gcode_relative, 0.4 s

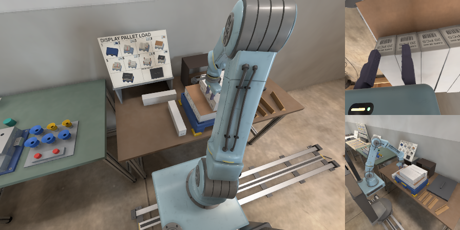R 464 -180 269, 0 0 -100, 100 0 0, 39. Base. Camera 11 163 771, 57 -17 -80, -29 -96 0

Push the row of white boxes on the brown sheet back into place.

G91 G1 X0.1 Y-7.1 Z-27.0
